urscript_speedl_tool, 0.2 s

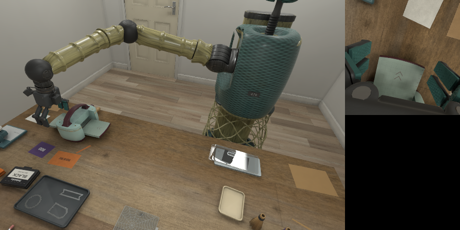R -510 541 633, -13 99 4, 24 -1 97, 112. Camera 1370, 3 62 78, 100 -5 0

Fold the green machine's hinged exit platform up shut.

speedl(in_tool([-0.009, 0.000, 0.064, 0.00, 0.00, 0.00]), a=5)
rq_move(1)
